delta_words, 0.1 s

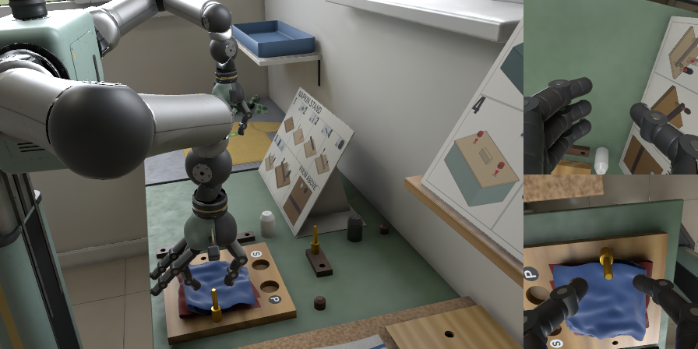R -122 548 707, -8 100 -1, -97 -8 -23, 42, tips 0 -31 145, 23 102 129, 0 29 146, -23 102 129. L -113 470 1283, 0 100 -1, 93 0 36, 36, tips 0 28 145, 23 -26 147, 0 -26 146, -23 -26 147. Base. Camera 662, -2 43 90, 100 6 0

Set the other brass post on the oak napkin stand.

R right 2 up 5 away 2 open 1t500500500i500500500m500500500r500499500 L right 0 tipaway 0 open 1t500501500i500500500m500500500r500499500 B500500500
